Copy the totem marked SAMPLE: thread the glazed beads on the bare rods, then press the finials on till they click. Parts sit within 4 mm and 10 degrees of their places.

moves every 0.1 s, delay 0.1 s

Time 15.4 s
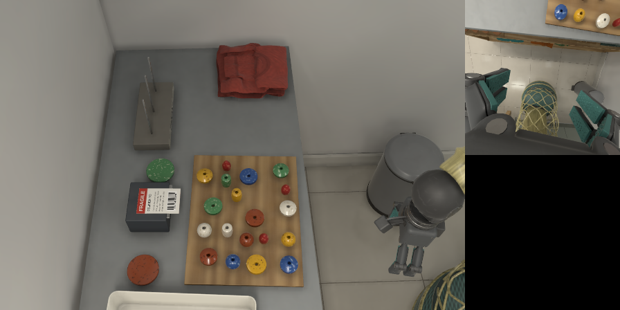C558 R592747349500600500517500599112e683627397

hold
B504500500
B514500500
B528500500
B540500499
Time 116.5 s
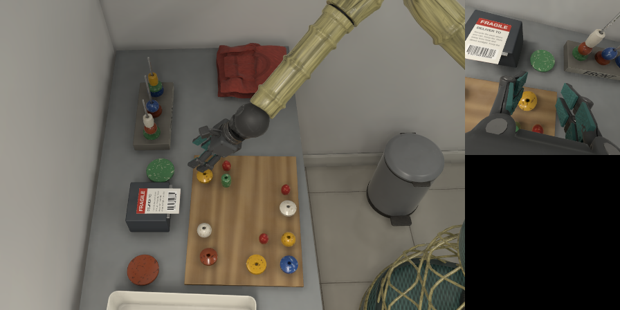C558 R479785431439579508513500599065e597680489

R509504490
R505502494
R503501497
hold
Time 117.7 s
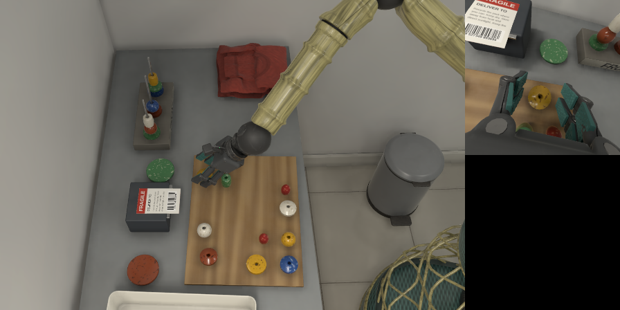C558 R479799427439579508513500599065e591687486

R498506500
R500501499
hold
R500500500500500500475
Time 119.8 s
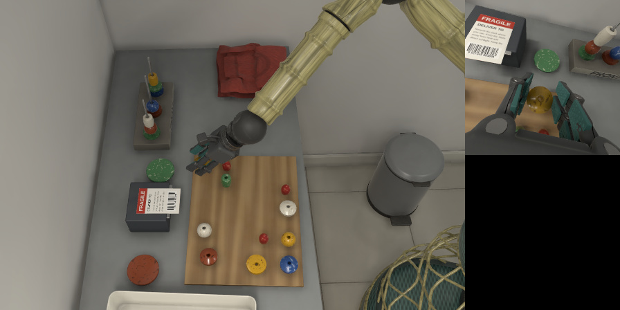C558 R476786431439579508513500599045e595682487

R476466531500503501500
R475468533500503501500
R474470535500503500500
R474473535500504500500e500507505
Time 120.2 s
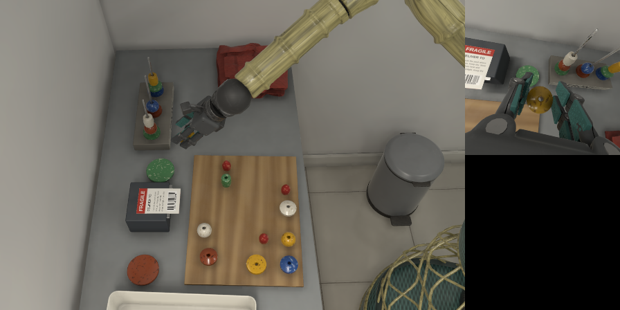C558 R466771444439579510517501598045e598680490

R474474535500504501500e498508504
R474474536501503501500e496508502
R474474535501503501500e494509500
R474477533500503501500
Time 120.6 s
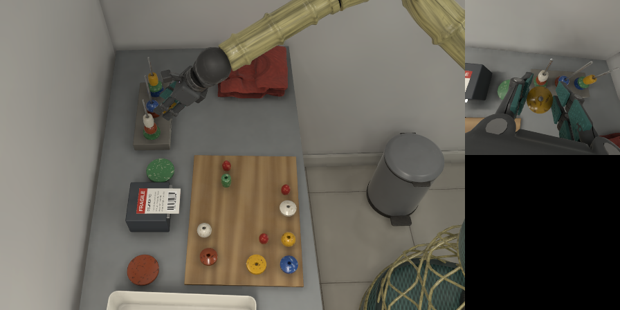C558 R453758462440579514523500597045e597685492

R475480532500503501500
R478483529
R481486525501502501500
R484489522
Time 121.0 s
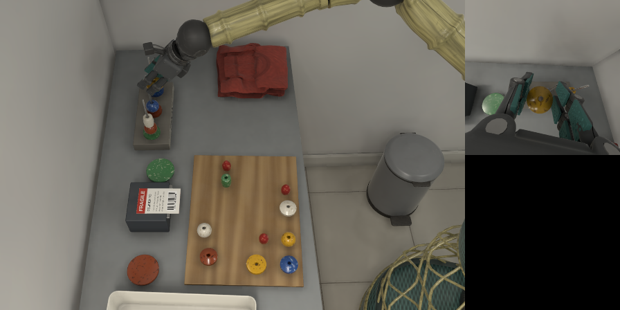C558 R443750476441579515526501597045e593689490

R487493517
R490494513500501500500
R493496509
R496497505
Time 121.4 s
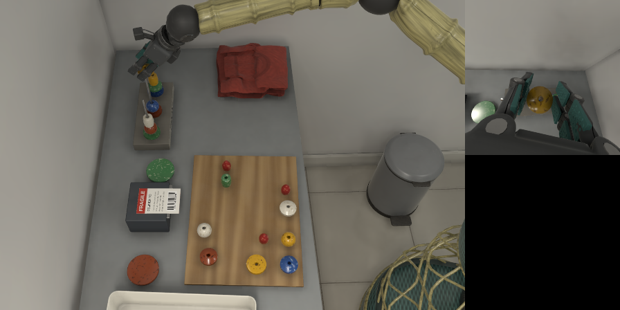C558 R438747483441579516528501596045e590692488

R498498502
hold
hold
hold
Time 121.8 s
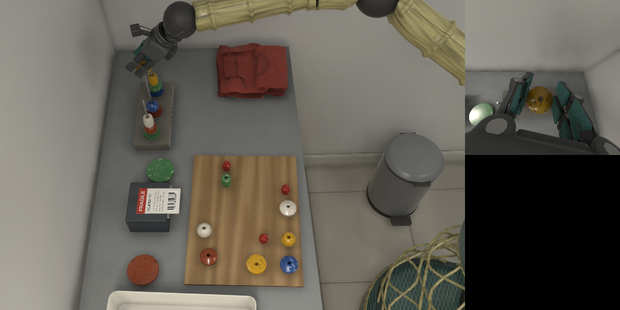C558 R437747485441579517528501596045e589693487

R500507500e500506504
R500514500
R500515500
R500513500
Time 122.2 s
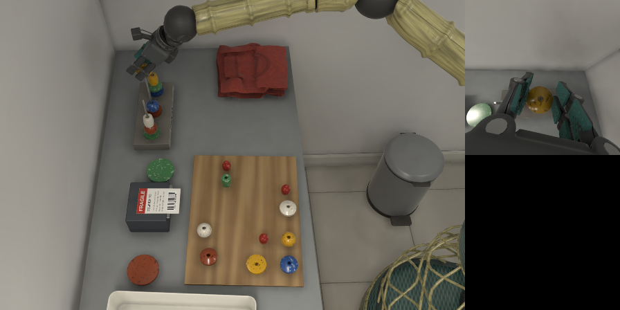C558 R436752485441579517528501596045e589695488

R501517499
R501526499
R500536500e497514504
R500542500e496517504
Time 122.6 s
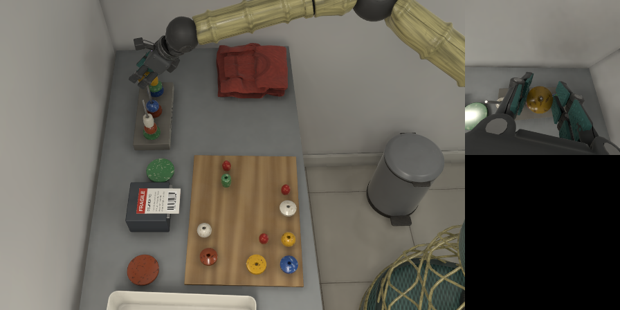C558 R437760485441579517528501596045e588697489

R500543499e495517502
R500538498e495515501
R501529499e496511500
R501519500e498507500
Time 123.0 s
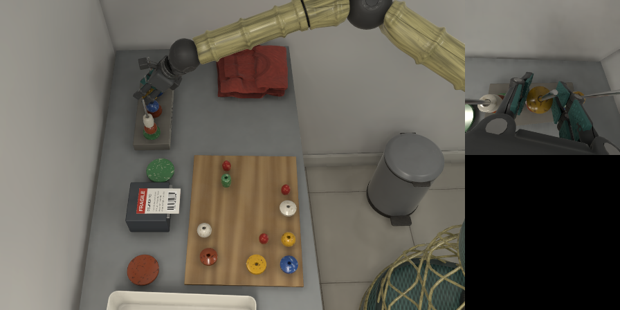C558 R436778485441579517528501596045e586705490

R501508499e499505501
hold
hold
R500499499500500500511
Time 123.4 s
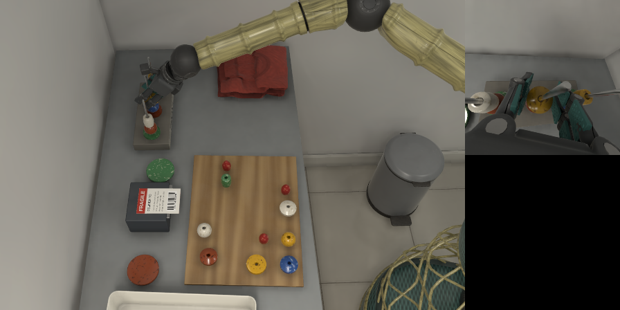C558 R436782485441579517528501596045e586707490

hold
hold
hold
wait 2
R505497499
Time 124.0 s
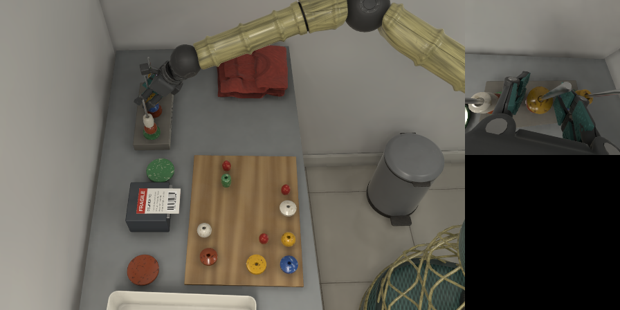C558 R436782485441579517528501596057e586707490

R511495497
R522489493
R532485487
R539483480500499500500e526468516
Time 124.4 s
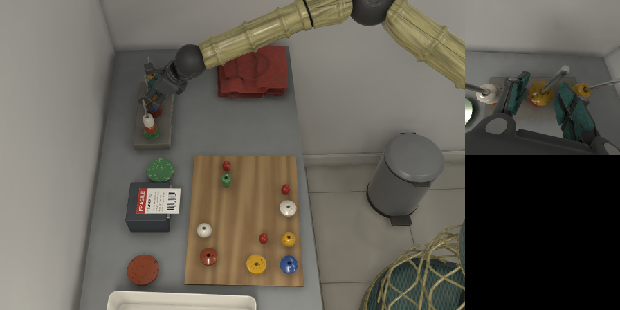C558 R443779483441579517528501596057e592697494

R541486474500497500483e525470514
R538492468500496499500e521474509
R535497463500496499500e516478504
R533502460500496499500e512482501
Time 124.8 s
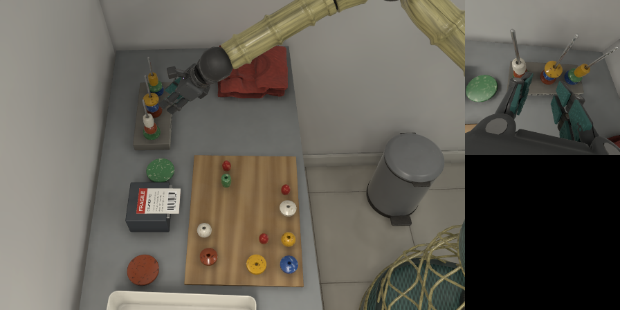C558 R460774470439578514524501597040e601686498

R533505460500496499500e510485500
R533508460500495499500e507488499
R532510460500495499500e506489498
R532512460499495499500e503491496
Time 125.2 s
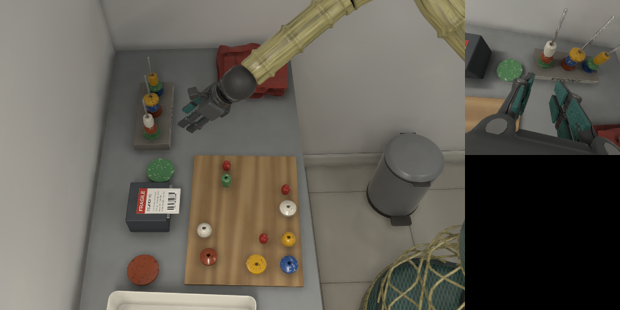C558 R472776455439578511518500598040e604681498

R531512461500496499500e502493496
R530512464500496499500
R528512466500496499500
R525510470500497500500
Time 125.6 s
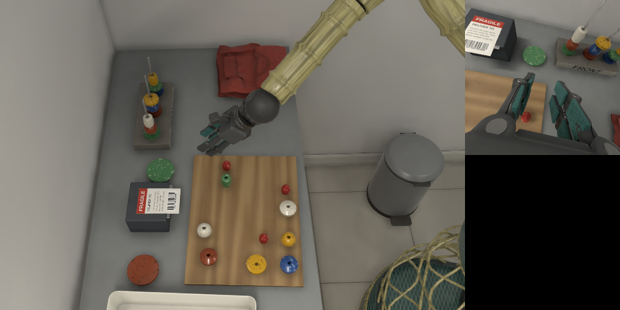C558 R486781438439579507512500599040e605677496

R522508473500498500500
R518507478499498499500
R514506482e497502499
R511505487500499500500
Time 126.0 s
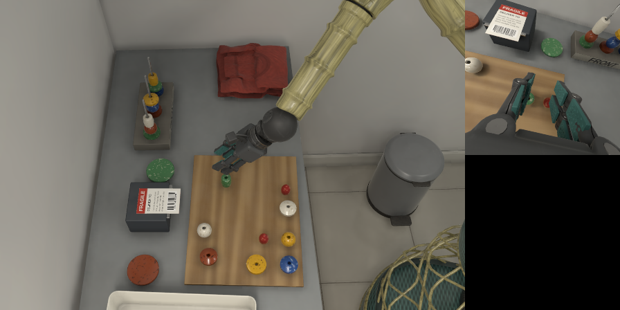C558 R496785426439579504508501600040e604676493

R508503491
R505502494
R502501496
hold
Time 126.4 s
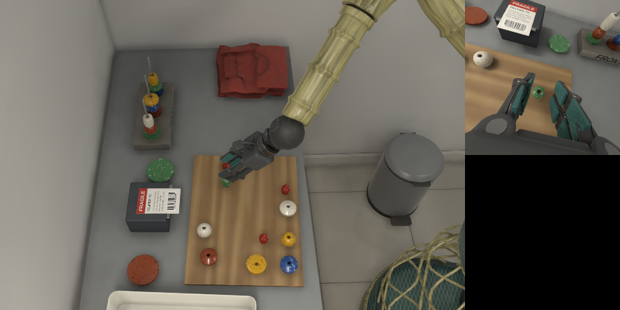C558 R499787422438578504507500600040e603676493

hold
R500499500
hold
R499501500
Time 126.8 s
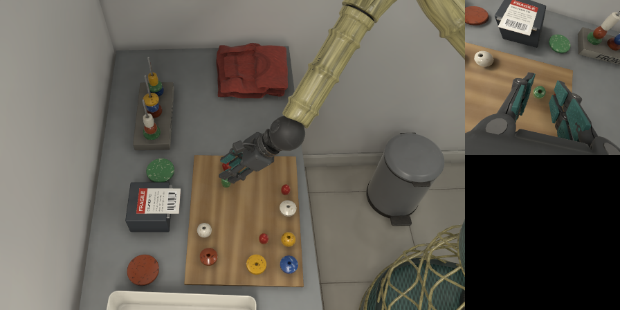C558 R499787422438579504507500600040e603676493

R497507500
R494515500
R491524500
R490528500
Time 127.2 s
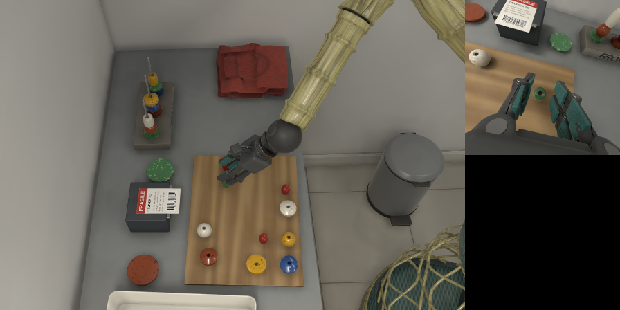C558 R497791422438579504507500600040e601678492

R492523500
R495514501
R498507500
hold
